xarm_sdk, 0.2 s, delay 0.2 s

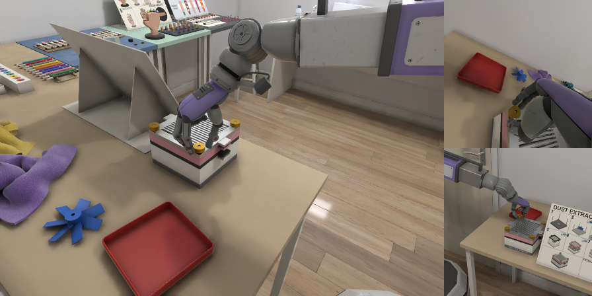R 669 124 879, -2 0 -100, 58 82 -1, 28, tips 15 26 121, 24 68 123, 6 69 123, -8 29 65, -17 31 57. Base. Camera 391 517 1216, 40 -71 -58, -85 -52 5
arm.set_servo_cartesian([668.9, 124.3, 878.7, -179.3, -0.7, 144.7])
arm.set_gripper_position(253)
arm.move_thumb(15.1, 26.0, 121.4)
arm.move_index(24.1, 68.3, 122.5)
arm.move_middle(5.9, 69.2, 122.6)
arm.move_ring(-7.9, 28.6, 65.0)
arm.move_little(-17.5, 31.3, 56.9)
base.move(0.0, 0.0, 0.0)

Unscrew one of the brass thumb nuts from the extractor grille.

arm.set_servo_cartesian([668.8, 124.6, 879.6, -179.8, 0.2, 98.2])
arm.set_gripper_position(275)
arm.move_thumb(15.0, 24.9, 121.5)
arm.move_index(24.1, 69.8, 122.5)
arm.move_middle(5.9, 70.2, 122.6)
arm.move_ring(-8.3, 29.8, 75.1)
arm.move_little(-17.7, 30.7, 67.6)
